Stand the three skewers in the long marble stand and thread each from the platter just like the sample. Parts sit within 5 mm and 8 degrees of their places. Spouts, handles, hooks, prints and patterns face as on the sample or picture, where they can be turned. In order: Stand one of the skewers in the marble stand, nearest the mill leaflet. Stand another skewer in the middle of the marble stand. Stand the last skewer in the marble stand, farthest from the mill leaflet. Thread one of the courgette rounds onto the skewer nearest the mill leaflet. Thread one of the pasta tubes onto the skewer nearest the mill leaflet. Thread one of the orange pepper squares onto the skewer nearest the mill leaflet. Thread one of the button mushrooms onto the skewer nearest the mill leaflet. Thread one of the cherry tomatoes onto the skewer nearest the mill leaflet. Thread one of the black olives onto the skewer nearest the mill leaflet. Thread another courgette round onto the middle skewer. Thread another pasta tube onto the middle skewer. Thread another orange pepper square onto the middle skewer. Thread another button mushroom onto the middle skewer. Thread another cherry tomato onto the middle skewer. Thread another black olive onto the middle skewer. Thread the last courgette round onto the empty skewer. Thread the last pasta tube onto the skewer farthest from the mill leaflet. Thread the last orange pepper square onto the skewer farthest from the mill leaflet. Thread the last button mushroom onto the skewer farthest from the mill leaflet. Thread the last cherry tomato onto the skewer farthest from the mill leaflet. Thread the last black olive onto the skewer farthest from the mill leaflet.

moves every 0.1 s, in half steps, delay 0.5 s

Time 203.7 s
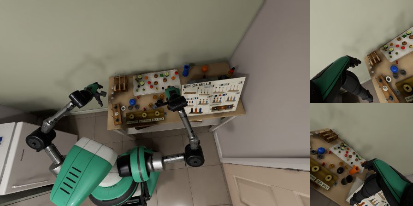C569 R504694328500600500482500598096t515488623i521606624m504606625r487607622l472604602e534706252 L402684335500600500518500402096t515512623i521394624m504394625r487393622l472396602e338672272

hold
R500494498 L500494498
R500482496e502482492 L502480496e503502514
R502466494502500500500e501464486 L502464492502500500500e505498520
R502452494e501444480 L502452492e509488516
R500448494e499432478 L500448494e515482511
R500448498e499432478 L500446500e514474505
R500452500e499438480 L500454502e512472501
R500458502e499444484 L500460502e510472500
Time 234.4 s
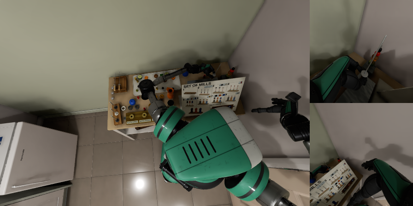C569 R608659302467584544589513543096t515488623i521606624m504606625r487607622l472604602e621632189 L587741395565562457447497415001t518464624i519442625m507455563r490457556l478459551e468708355

L521522481506500500500
L527528477508500500500
L525528479506500500500
L515524485504500500500
L504518496
L500516500
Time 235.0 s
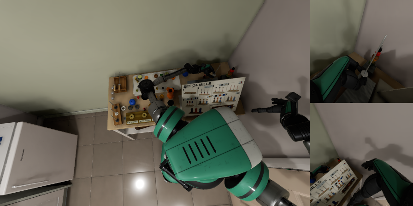C569 R608659302467584544589513543096t515488623i521606624m504606625r487607622l472604602e621632189 L589743394565563458447498415001t518464624i519442625m507455563r490457556l478459551e469709355

L500518500
L500512500
hold
Lt504483494i500520491
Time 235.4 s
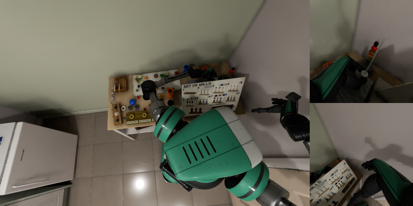C569 R608659302467584544589513543096t515488623i521606624m504606625r487607622l472604602e621632189 L593748390565565460447501415001t518464624i519442625m507455563r490457556l478459551e471711355

hold
Lt505485495i502516494
L498504500t504488496i502511496
L496508500t502491497i501509497
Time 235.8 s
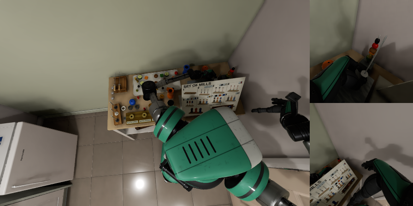C569 R608659302467584544589513543096t515488623i521606624m504606625r487607622l472604602e621632189 L593751390565565461447501415001t518464624i519442625m507455563r490457556l478459551e471712355

L496514498t500492498i500507498
L498518498500500502500t499494498i500506498
L498518500t499495498r499500500
L498516500t500495499i501505499m500500501r500500501l501500501
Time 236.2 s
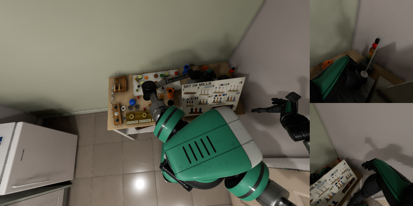C569 R608659302467584544589513543096t515488623i521606624m504606625r487607622l472604602e621632189 L593751391565565461447502415001t518465624i516442625m507455563r490457556l478459551e471712355

Lt500496499m500500502r500501502
Li501504499m500500503l501501502
Lr500501502
L500500500
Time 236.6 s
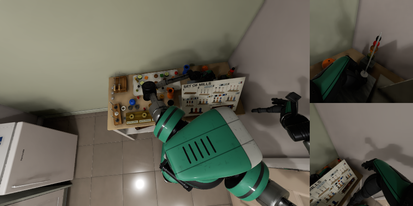C569 R608659302467584544589513543096t515488623i521606624m504606625r487607622l472604602e621632189 L592754390565565461447502415002t518465624i516441625m507455563r490457556l478459551e471713355

Lt500497499i500503499
L500498500t500499500i500501500
L500498498t500501500i500499500m500500499r500500499
L500498498t500501500i500499500
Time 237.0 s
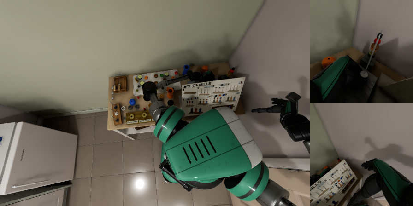C569 R608659302467584544589513543096t515488623i521606624m504606625r487607622l472604602e621632189 L592756390565565461447501415003t517466624i516441626m507455565r490458558l479459552e471714354

L498498500t500502500i500498500
L488494507t500503500i500497500
L475486515t500506500i500494500m500500502r500500501
L457474530t499510500i499490500m500501505r500502503l500500503
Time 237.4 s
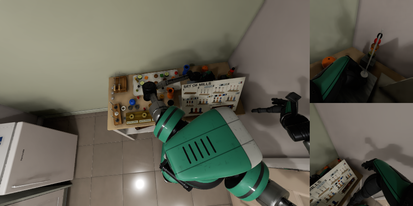C569 R608659302467584544589513543096t515488623i521606624m504606625r487607622l472604602e621632189 L592756390565565461447501415003t517466624i516441625m507455566r490458559l479460553e471714354

L442458539500498500500i499491500m500500504e464464496
L431440531498494506500t499505500m499500506r500502503l500500503
L429424519497488512500t499502500m499500505r500500502
L428420505493480518500m500500502r500500502l500500502
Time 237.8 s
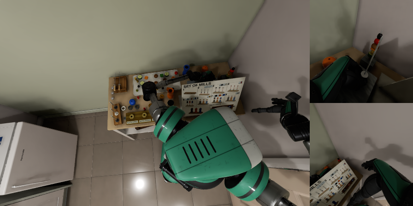C569 R608659302467584544589513543096t515488623i521606624m504606625r487607622l472604602e621632189 L591756391565565461447501415007t517469624i516438626m507455565r490458558l479460553e471713354

L426422497491474522500m500500502r500500502
L424430493493472524500r500500502
L420438496493470524500r500500502l500501501
L416444498493470522500
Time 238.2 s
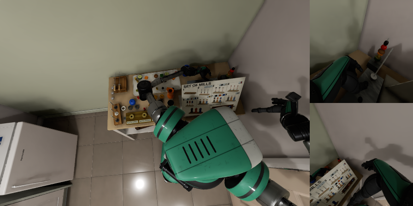C569 R608659302467584544589513543096t515488623i521606624m504606625r487607622l472604602e621631189 L578745398564567462450499413021t516478624i515428626m506456571r490461562l479460556e460702352

L414450500493470522500r500499501
L412456500493470522500r500499501l501501501
L408462500493470520500
L404468502495470520500
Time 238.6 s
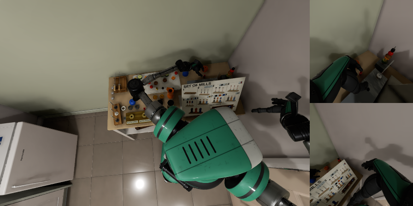C569 R608659302467584544589513543096t515488623i521606624m504606625r487607622l472604602e621631188 L561730398560575471469488406022t515479624i515427626m506456574r490461564l478460558e449689347

L402476502495468520500
L402482502495468520500e476468455
L400486503495468518500e478472453
L398490505495466518500e480472453
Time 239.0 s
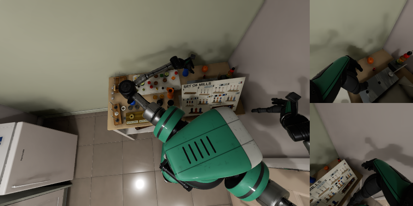C569 R608659302467584544589513543096t515488623i521606624m504606625r487607622l472604602e621631188 L545721398554582479490481402022t515479625i515427626m506456574r491460565l478461559e443682340

L396494503495466518500e482472453
L396500503495466516500
L394504503495466516500
L394508501495466516500
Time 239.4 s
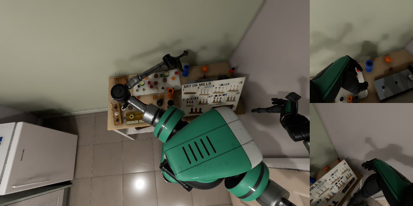C569 R608659302467584544589513543096t515488623i521606624m504606625r487607622l472604602e621631189 L524715398546588488516478404022t515479625i515427626m506456574r491460566l479461560e436673330

L394510499497466516500
L394514499495466514500
L394516499495464514500
L394518497495464514500
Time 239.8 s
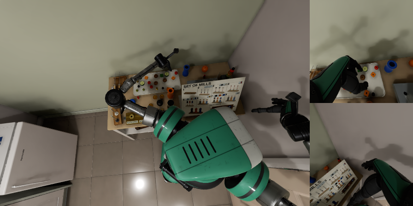C569 R608658302467584544589513543096t515488623i521606624m504606625r487607622l472604602e621631188 L502714399537593495542479412022t515479625i515427626m506456574r491460566l479461560e432667320

L396518495495464514500
L396520493495464512500
L396524493495466512500
L397524491495464512500
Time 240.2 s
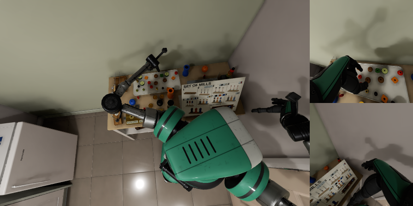C569 R608659302467584544589513543096t515488623i521606624m504606625r487607622l472604602e621631189 L478716399528596500565481426022t515479625i515427626m506456574r491460566l479461560e431662311

L397524491493464512500e500500502
L399524489492464510500
L401526486492464510500
L401526484492464510500
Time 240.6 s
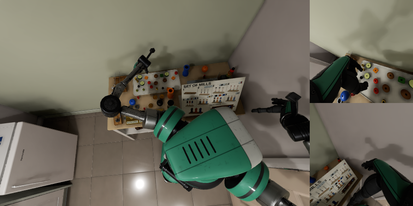C569 R608659302467584544589513543096t515488623i521606624m504606625r487607622l472604602e621631188 L456721398518598502583486447022t515479625i515427626m506456574r491460566l479461560e431658306

L401526484492466510500
L403530482492466510500
L409534482492466510500
L433552485494474508500
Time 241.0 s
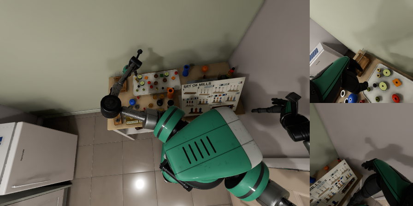C569 R608659302467584544589513543096t515488623i521606624m504606625r487607622l472604602e621631188 L430726395509600501596491474022t515479625i515427626m506456574r491460566l479461560e432657307

L459566490496484506500
L482558493
L496540496
L502520498500500500500
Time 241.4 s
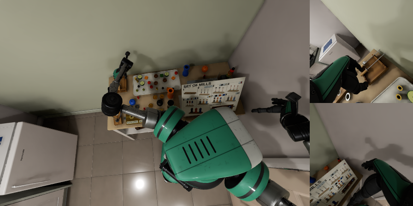C569 R608659302467584544589513543096t515488623i521606624m504606625r487607622l472604602e621631188 L412732391504600497600496497022t515479625i515427626m506456574r491460566l479461560e432658310

hold
L500500500
hold
hold
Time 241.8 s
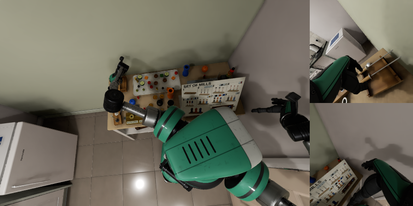C569 R608659302467584544589513543096t515488623i521606624m504606625r487607622l472604602e621631188 L401744389500600494599501511022t515479625i515427626m506456574r491460566l479461560e433662316

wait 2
L498518498t500495500i500506500
L496536496
L498538498t500495500i500506500
L500528498t500495500i500506500
L500514500t500496500i500506500
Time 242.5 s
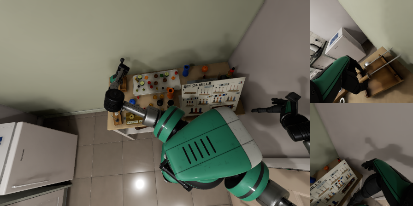C569 R608659302467584544589513543096t515488623i521606624m504606625r487607622l472604602e621631189 L401746389500600494599501511022t515479625i515427626m506456574r491460566l479461560e433662317

Lt499496500i500506500
Lt500496500i501506500
Lt500495500i501506500
Lt500495500
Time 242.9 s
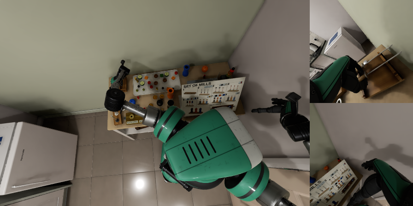C569 R608659302467584544589513543096t515488623i521606624m504606625r487607622l472604602e621631189 L401752388500600494599500511014t515474624i515433626m506456574r491460566l479461560e433664318

Lt500499499i500503499
Lt500492497i501510496m500500499r500500499l500499499
L500498498t502485494i503517493m500500497r500500497l500500498
L500488498t502479493i504520492l501500497
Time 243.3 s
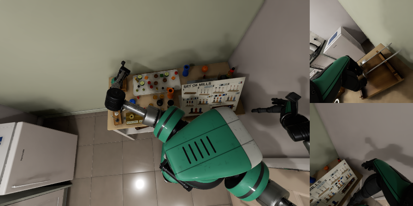C569 R608659302467584544589513543096t515488623i521606624m504606625r487607622l472604602e621631189 L401754388500600494599501511006t515469625i516440626m506456574r491460566l479461560e433665319

L502474496t502480493m500500497r500500497l501500497
L507460484506500502500m500500497r499500497
L513454471512500501500t504486494m500500497l500500498
L520468455522502503500t503490496i495508496m500500497r500500497l500500498
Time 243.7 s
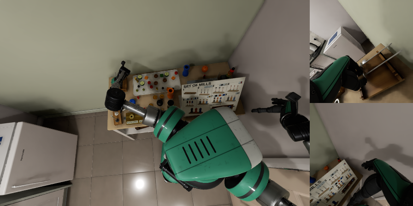C569 R608659302467584544589513543096t515488623i521606624m504606625r487607622l472604602e621631189 L401754388500600494599501511003t515467624i516443626m506456574r491460566l479461559e433665319

L527490443530502503500i495507496m500500497l500500498e498462418
L531504437532500503500t504492497i496509495m500500497r500499497l500499498e500470416
L531512437532498501500t506491497i500512494m500500497l500499498
L529528443530500501500m500500497r500499498l500499498
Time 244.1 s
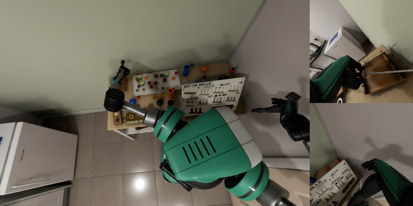C569 R608659302467584543589513543096t515488623i521606624m504606625r487607622l472604602e621631189 L401749387499600496599501511000t514457621i524454622m506456570r490460562l480461556e433662316

L528544449524500501500
L520552465514500501500i499509496m500499498r500499499l500499499
L511554479506500500500t505491497i498508496r499499499
L506546490t504491497r499499499l500499499
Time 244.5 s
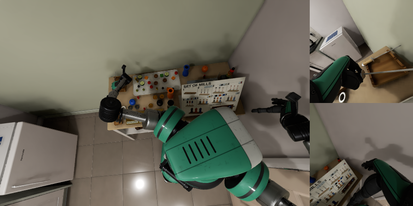C569 R608659302467584543589513543096t515488623i521606624m504606625r487607622l472604602e621632189 L406746377497599516599502510000t509456620i517453623m506456566r490460559l479460553e432654299

L502532494r499499499
L502516498i498510496r500499499
hold
hold
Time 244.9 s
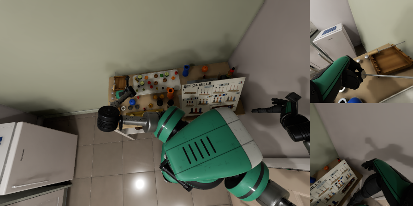C569 R608659302467584544589513543096t515488623i521606624m504606625r487607622l472604602e621632189 L412754367495594533599501510000t511455620i522455622m506456563r490459557l478459552e432653290

Lt504490497i496508496
L500500500500498500500
L498500500500492498500i498510495
L496500500498484494500i503514493
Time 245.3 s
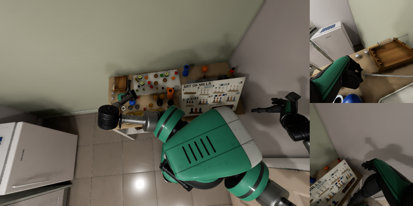C569 R608659302467584544589513543096t515488623i521606624m504606625r487607622l472604602e621632189 L413761365496594533599501510000t510454620i521454623m506455562r490458556l478458551e431657293

L496498500496476492500t507489496
L494498502496468490500i503514493
L494498502493464488500
L494498502493464488500
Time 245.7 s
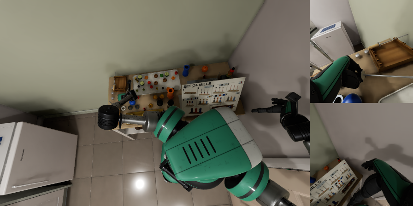C569 R608659302467584544589513543096t515488623i521606624m504606625r487607622l472604602e621632189 L413761365496594533599501511000t508455621i518453623m506455562r490457556l478458551e431657293

L494498500493466488500
L494500500494466490500
L494502502486470491500t506489496
L496506504480478493500
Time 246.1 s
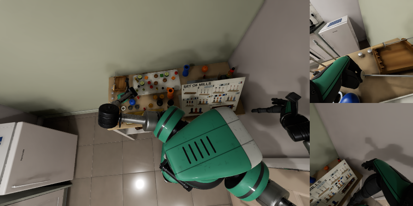C569 R608659302467584544589513543096t515488623i521606624m504606625r487607622l472604602e621632189 L412761365495595531596496527000t507455621i518455623m506455562r490457556l478458551e430658295

L498510504478488495500
L498510504480496497500
L500504502488500499500
Lt505489496
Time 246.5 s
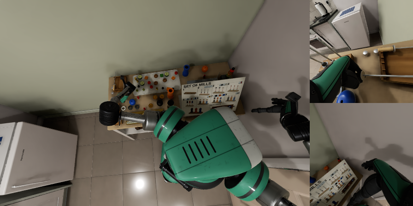C569 R608659302467584544589513543096t515488623i521606624m504606625r487607622l472604602e621632189 L410761365496597525585490552000t507455621i518455623m506455562r490457556l478458551e429661299

hold
L500500498
hold
hold
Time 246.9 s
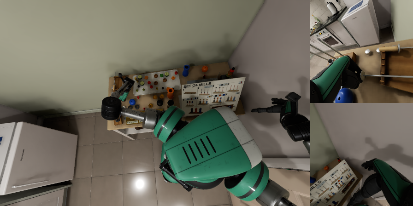C569 R608659302467584544589513543096t515488623i521606624m504606625r487607622l472604602e621632189 L410763365498599510579495562000t507455621i518455623m506455562r490457556l478458551e429665307

hold
hold
Lt502494498i501506497
Lt500499500i500501500
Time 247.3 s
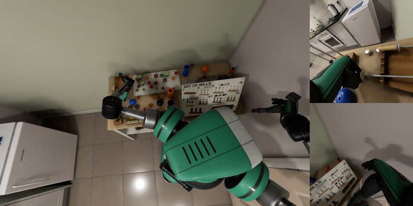C569 R608659302467584544589513543096t515488623i521606624m504606625r487607622l472604602e621632189 L410763365499600509579496561000t506455620i518455623m506455562r490457556l478458551e430665308

Lt500501500i500499500
Lt501502500i500499500
Lt501502500i500499499
Lt501503500i499497500
Lt505513502i498485501m500501504r500501504l500501503
Lt507517503i498480502r500501503
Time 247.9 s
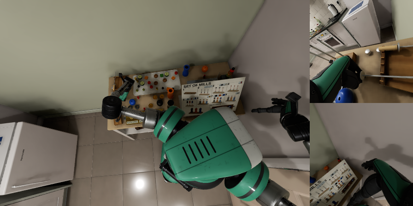C569 R608659302467584544589513543096t515488623i521606624m504606625r487607622l472604602e621632189 L410763365498600509579496561000t505455621i518454623m506455562r490457556l478458551e429665308

Lt507514503i498483502m500501508r500502507l501502506
Lt505508502m500500505r500501504l500501504
Lt503502501m500500504l500500503
Lm500500502r500500502l500500502
